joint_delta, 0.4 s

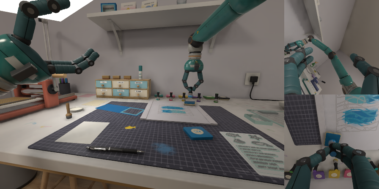R joints -42 136 30 49 -40 67 113, 532 -618 102, 7 -7 -100, 70 71 0, 5, tips 0 -11 145, 12 10 146, -12 11 147. L joints 54 9 -13 99 -54 51 -108, 468 -93 265, -5 -83 55, -51 50 71, 90, tips 0 54 146, 12 -53 147, -12 -53 147. Torso joints 366. Head -34 11. Camera 170 -53 184, 81 -56 -18, -56 -83 0

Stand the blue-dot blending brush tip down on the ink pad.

R476505500497509477495495t500507497i500494498m500494498 L500500500500500500500501t500500500i500500500m500500500
